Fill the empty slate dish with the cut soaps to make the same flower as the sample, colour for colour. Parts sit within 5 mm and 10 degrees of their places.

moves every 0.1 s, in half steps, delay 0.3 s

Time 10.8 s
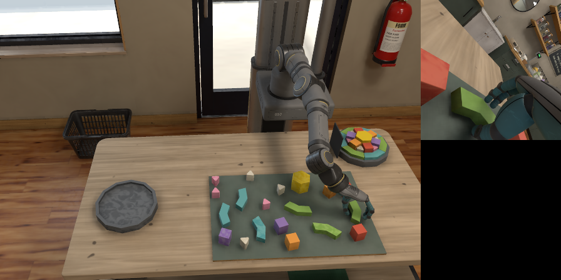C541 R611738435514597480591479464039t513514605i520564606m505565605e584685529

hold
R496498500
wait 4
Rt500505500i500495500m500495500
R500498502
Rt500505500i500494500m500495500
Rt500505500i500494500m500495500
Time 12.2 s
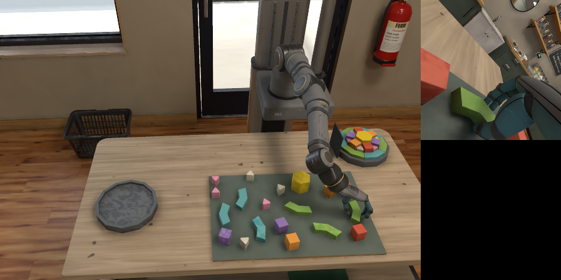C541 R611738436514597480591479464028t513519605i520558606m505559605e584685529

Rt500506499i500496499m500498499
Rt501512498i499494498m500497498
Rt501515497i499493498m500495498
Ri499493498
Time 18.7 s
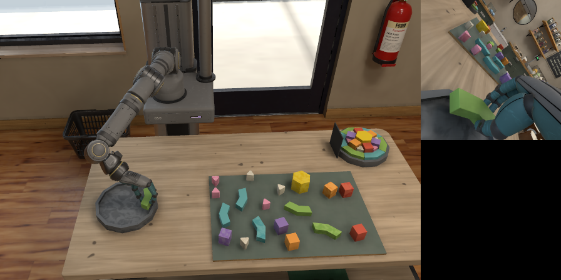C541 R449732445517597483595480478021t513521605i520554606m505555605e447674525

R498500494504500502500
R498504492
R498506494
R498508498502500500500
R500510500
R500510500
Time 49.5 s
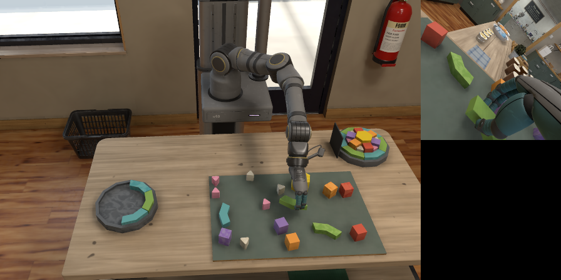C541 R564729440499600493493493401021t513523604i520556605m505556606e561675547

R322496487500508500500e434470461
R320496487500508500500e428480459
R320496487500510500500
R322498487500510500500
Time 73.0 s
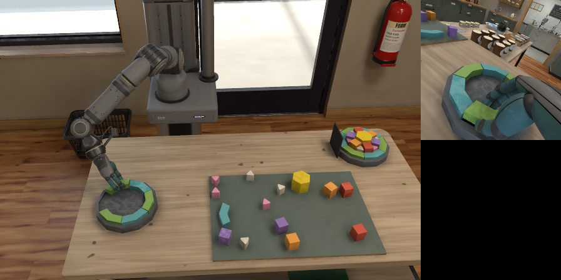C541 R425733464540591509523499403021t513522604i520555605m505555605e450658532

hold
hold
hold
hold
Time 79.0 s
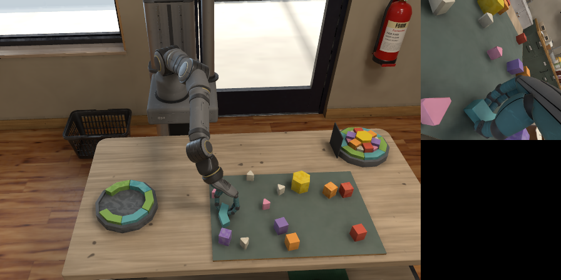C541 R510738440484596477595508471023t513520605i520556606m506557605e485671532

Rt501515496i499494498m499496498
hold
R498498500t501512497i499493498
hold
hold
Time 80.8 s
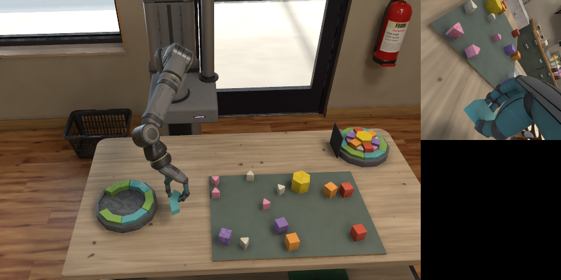C541 R464727445486596476595507471021t513522604i520555605m505556605e467657532

R337498519502500500500
R359500518
R383504515
R416510511500500498500
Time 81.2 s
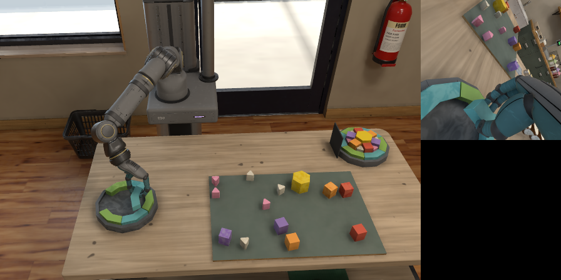C541 R434726449487596476596506472021t513522604i520555605m505556605e452662529

R446514506m500494497
R472512503
hold
R498502500
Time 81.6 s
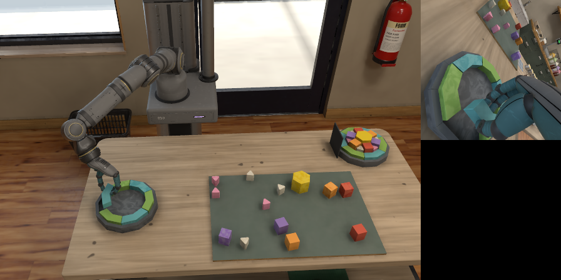C541 R417726451487596477596506472021t513522604i520555605m505556605e442667529

hold
R500500500
hold
hold
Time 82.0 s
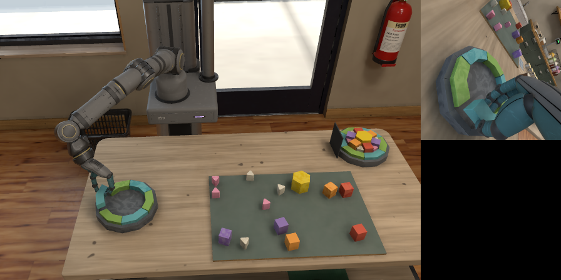C541 R413728451488596477596505472021t513522604i520555605m505555605e439669529

hold
R500502502
R500504502500502498500
R500508502
R500508502
R502510500
R502512500
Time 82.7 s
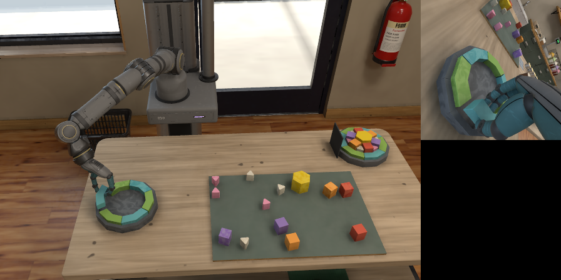C541 R413729451488596477596505471021t513522604i520555605m505555605e439669529

R504514500
R502514500
R502512500
R502512500
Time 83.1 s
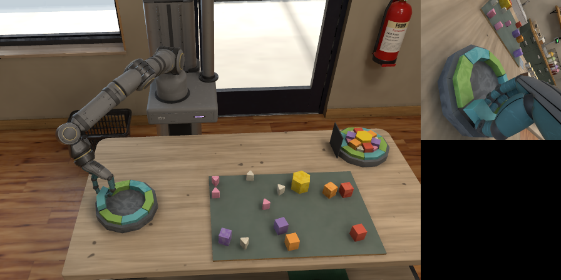C541 R413731451488597477596505471021t513522604i520555605m505555605e439670529

R500510500
R500510500
R498508500
R496506502
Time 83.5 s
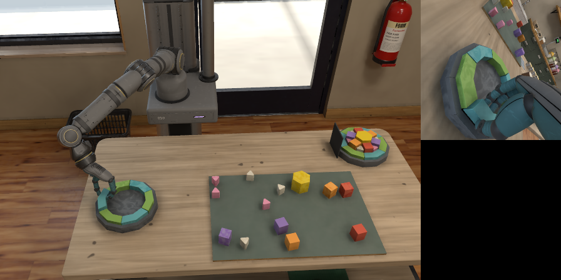C541 R414733451488597477596505471021t513522604i520555605m505555605e439670528

R498504500
R498502500m500495498
hold
hold
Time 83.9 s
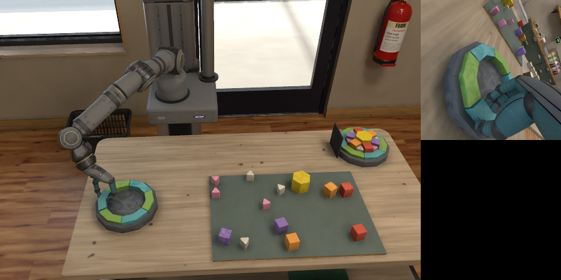C541 R414734451488597477596505471021t513522604i520555605m505555605e439671528

Rt501509498i499494499m500496499
Rt500503500i500498500m500499500
Rt500499500i500501500m500501500
Rt500498500
Rt500498500i500502500m500502500
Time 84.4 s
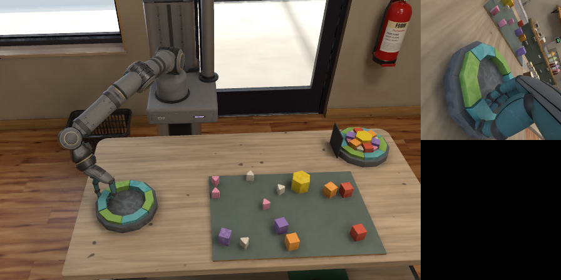C541 R414735451488597477596505471021t513522604i520555605m506555605e439671528

R500496500t500498500i500502500m500502500
R502480500t500495500i500507500m500506500
R512460500500502500500t500496500
R548452498500506498500
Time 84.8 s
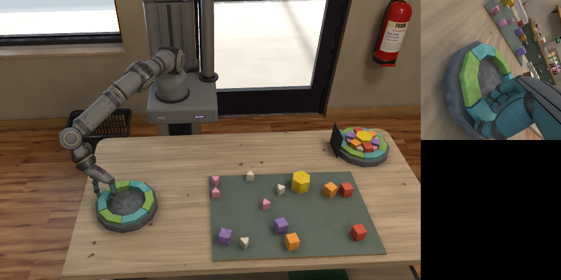C541 R413735451488597477596505471025t513520604i520557606m506557605e439671528

R590456498502514496500e578436507
R632470495504522494500t500499500e606430514
R658482494506530492500e615432523
R672492495506536490500e613438531
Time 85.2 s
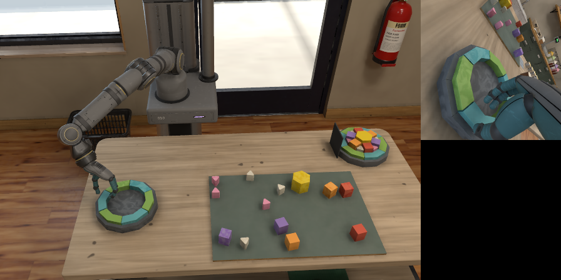C541 R416730451488597477595505470035t513516604i520563606m506563605e441668529

R676496495506540488500e605446538
R676498495507544486500e598456542
R676498495505546486500e590466544
R676498495505548484500e586476545
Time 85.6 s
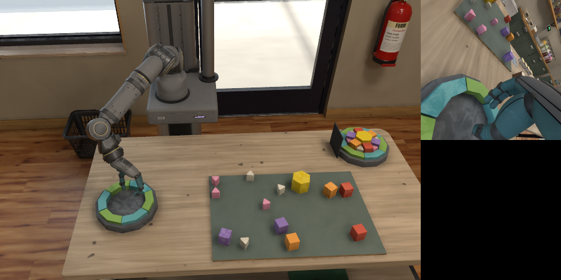C541 R444726450489598482588501453036t512515604i520564606m506563605e463654533

R676498495503548484500e584486545
R676500495503548484500e582496543
R676500495501548484500e584508541
R676500495499546484500e586522539
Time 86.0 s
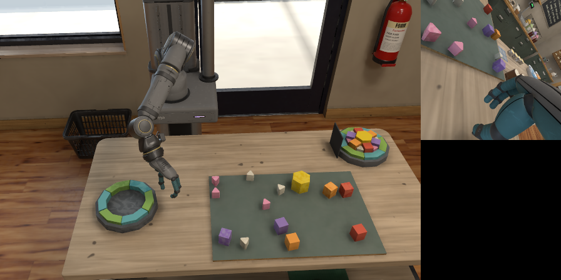C541 R470726449492599487575497434036t512515604i520564606m506563605e475650539

R674498495499544486500e590538540
R668498497496538488500e591554536
R658498496496534488500e587568533
R636498497496526490500
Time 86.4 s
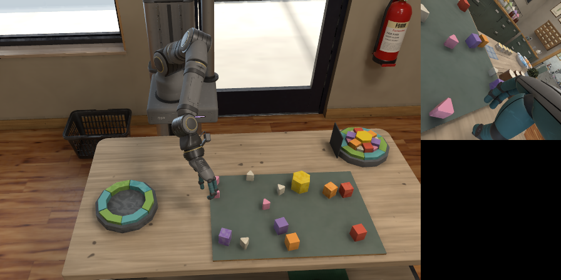C541 R500726449498599489553492415036t512515604i520564606m506563605e489650546

R614500499498520492500
R586500499498514496500
R562500498
R534500499498504498500
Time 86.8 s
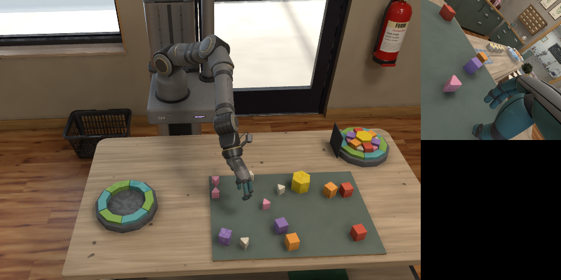C541 R527726448502599488534488407036t512515604i520564606m506563605e503661551

hold
R502500500
hold
hold
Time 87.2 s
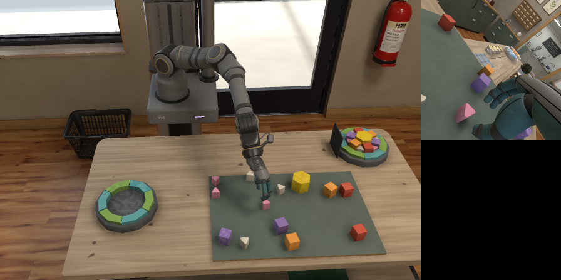C541 R539726448503599487528487405036t512515604i520564606m506563605e508669552

hold
R506516494500500498500
R514534491
R516550491500502498500
R508550492
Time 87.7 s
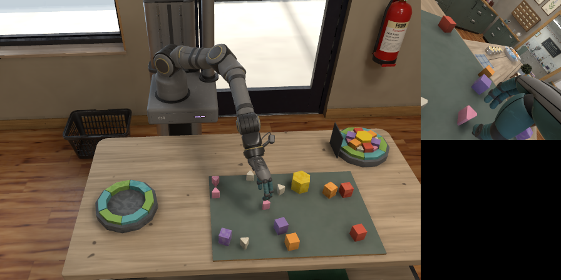C541 R540726448503599487528487405036t512515604i520564606m506563605e508669552

R502534498
hold
R498504500
hold
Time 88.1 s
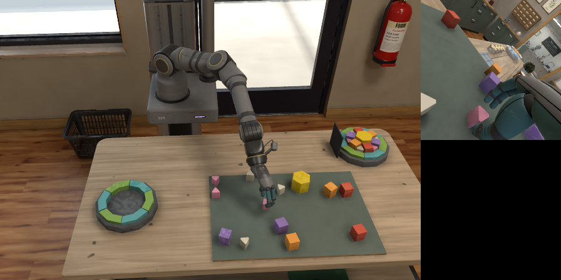C541 R542734446504599487527487405036t512515604i520564606m506563605e508674550

R498500500
hold
Rt500505500i500494500m500495500
R498500500
Ri500494500m500495500
Rt500504500i500494500m500495500
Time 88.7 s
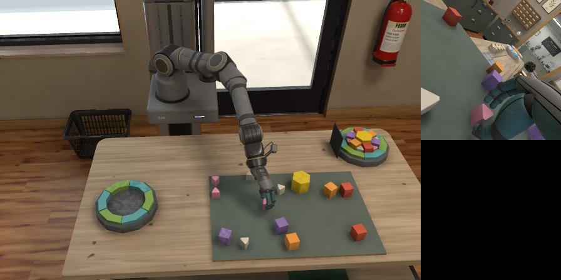C541 R542735446504599487527486405036t512515604i520564606m506563605e508675550

Rt500503500i500494500m500495500
Rt500503500i500494500m500495500
Rt500504500i500493499m500495500
Rt500501500i500498499m500499500
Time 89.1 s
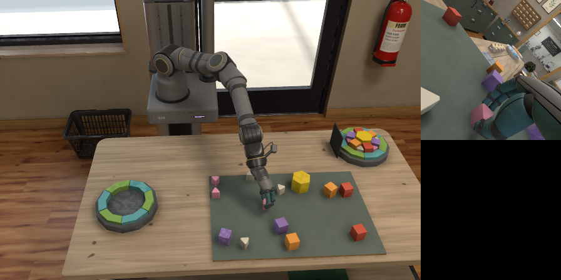C541 R542736446504599487527486405022t513521604i520555606m506556605e508675550

Rt501506499i499497499m500498499
Rt501511497i499496498m499497498
Rt502514496i499494498m499495497
Rt501512497m499495498
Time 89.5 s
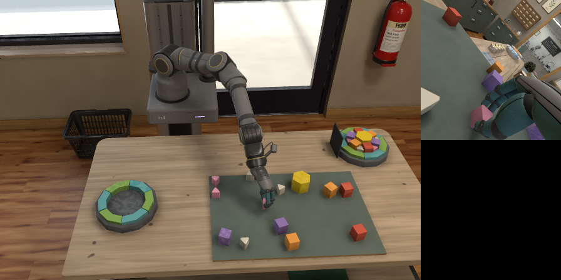C541 R542736446504599487527486405020t512520605i521552606m506554606e508675550

Rt501512497i499492498m500494498
hold
hold
hold
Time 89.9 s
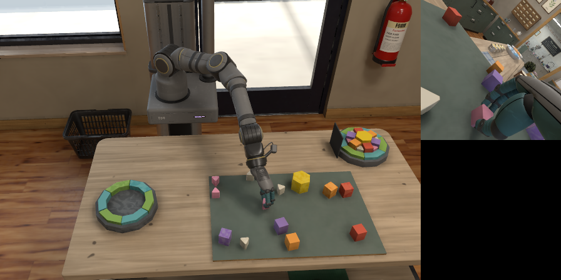C541 R542736446504599487527486405018t513522604i521552605m505553605e508675550

R494480500
R484462497500498498500
R452452496500496498500
R414458493500492500500e472434499
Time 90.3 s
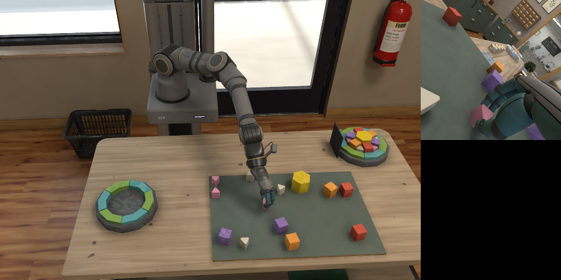C541 R542736446504599487527486405018t512522604i521552605m506553605e508675550

R374470491500488500500e450420488
R350478490500482502500e429418475
R334484489502478500500e411424466
R330488489502474502500
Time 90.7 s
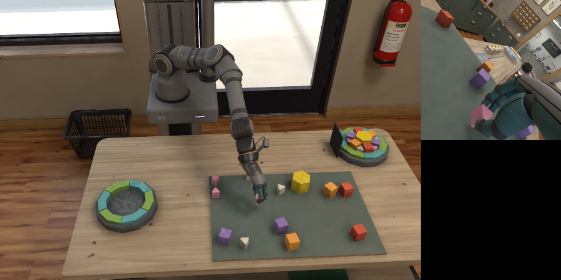C541 R534729446505599487529486405018t512522604i521552605m506553605e506668550

R330490489502474502500
R330490489500472502500
R328490489500472500500e414494457
R328490489500472500500
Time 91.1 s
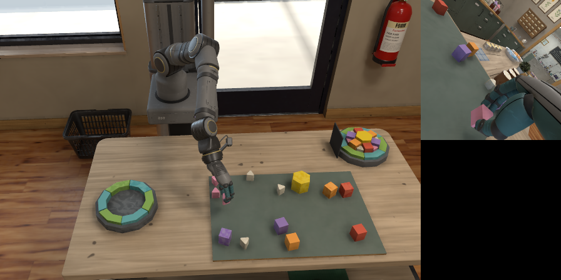C541 R507726444506599488541487410018t512522604i521552605m506553605e493655545

R328492489502472500500
R330492489502474500500
R338492490502478500500
R352496490500482500500
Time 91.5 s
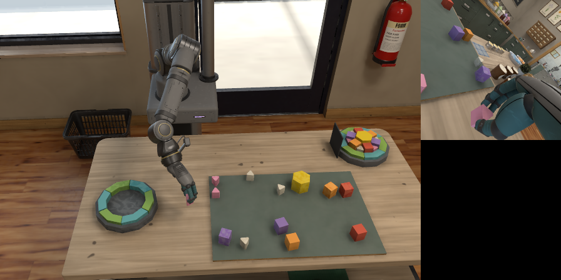C541 R479725442507599489555487417018t512522604i521552605m506553605e478652538

R374498493500486500500
R396504494500490500500
R426510497
R452514498500496500500
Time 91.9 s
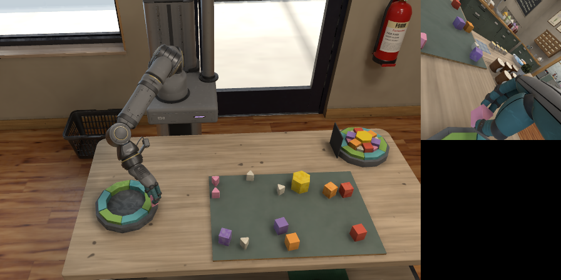C541 R452724440508599491565488425018t512522604i521552605m506553605e462658531

R476512499e488520494
hold
hold
hold
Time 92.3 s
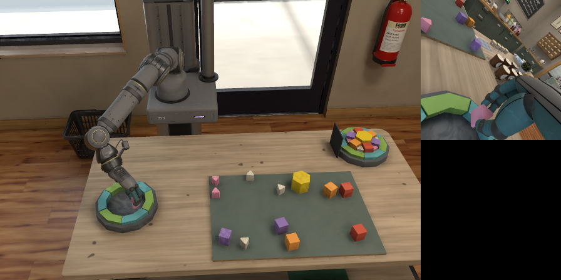C541 R440725440509599491568488428018t512522604i521552605m506553605e452664528

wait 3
R500500500
Rt502513497i498493498m500495499
hold
hold
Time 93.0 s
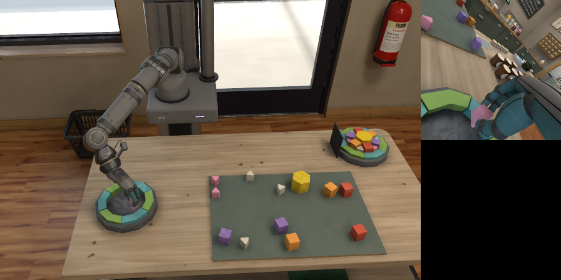C541 R439726439509599491568488428018t512522604i521552605m506553605e452666527

R500502500498502500500
R500508502498504500500
R500514502498504500500
R500518500
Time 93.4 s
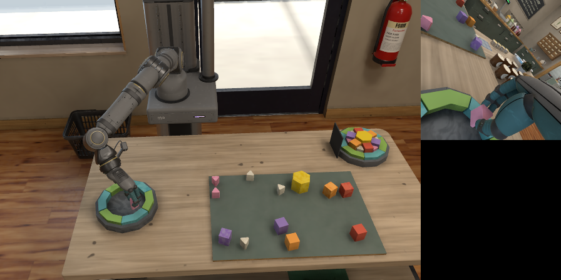C541 R439726439509599491568488428018t513522604i520552606m506553606e452666527

R500522498
R502524498
R504520496
R506516496
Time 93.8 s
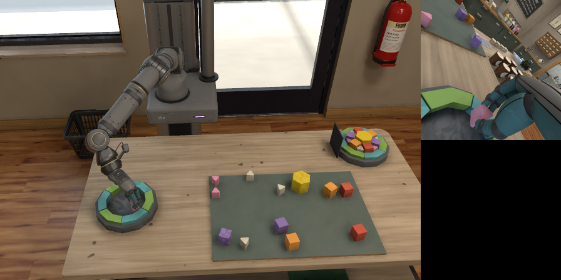C541 R440729439509599490567487427018t513522604i520552606m506553606e452666527

R504510494
R502506496
hold
hold
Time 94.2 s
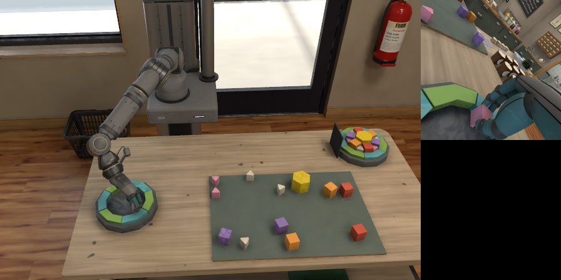C541 R440732439508599490567487427018t513522604i520552606m506553606e452667527

hold
Rt501507499i499496499m500497499
Rt500501500i500500501m500499500
Rt500499500i500501500m500501500
Rt500499500i500502500m500502500
Rt500498499i500502499m500503499
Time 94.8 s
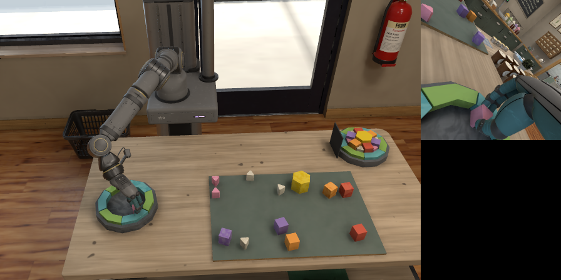C541 R440733438509599490567487427018t513522605i520552606m506553606e452668526

R500496500t500498500i500503500m500503500
R502480498498500500500t500492500i500510500m500509500
R510462492496498504500t500494500i500509500
R537454471489492516500t500497500
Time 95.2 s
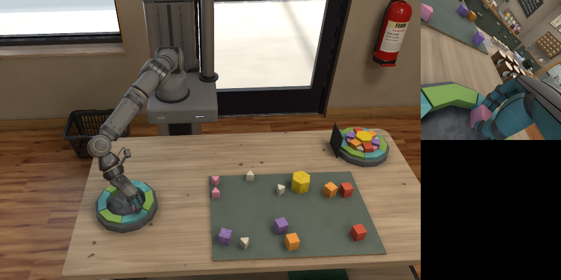C541 R440733438509599490567487427022t513520605i520554606m506555606e452668526

R568460447479484531500m499502500
R595476428466474545500
R605490420454468554500
R607502418448466556500
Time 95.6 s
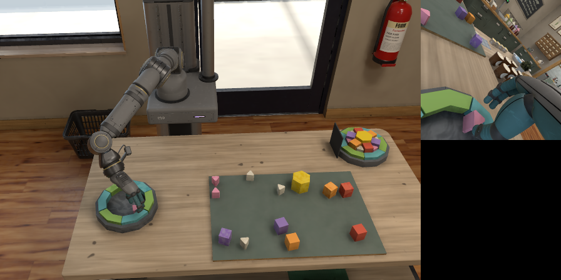C541 R442728437506599488568487428037t512514605i520563606m506563606e453666527

R605506420444466554500e562532494
R595508426450470544500e544544494
R583508435457476534500
R562506448469484523500
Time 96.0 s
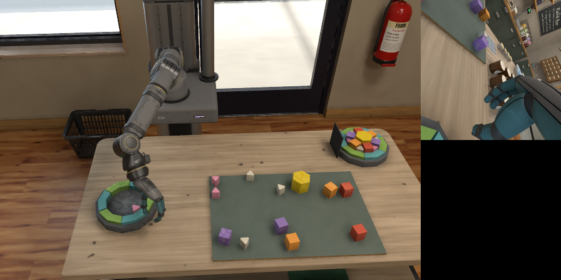C541 R458725424483592465582493442037t513515605i520564606m505564606e463668527

R546504462479490515500
R525502477
hold
R502500496
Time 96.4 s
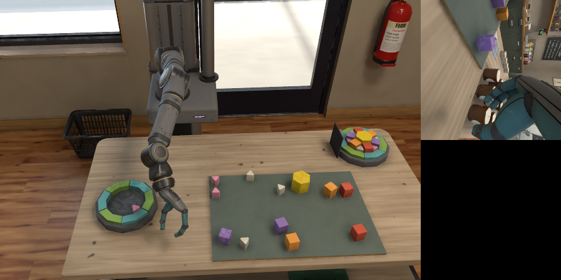C541 R472726411471575440590500457037t513515605i520564606m505564606e469676525

hold
hold
hold
hold
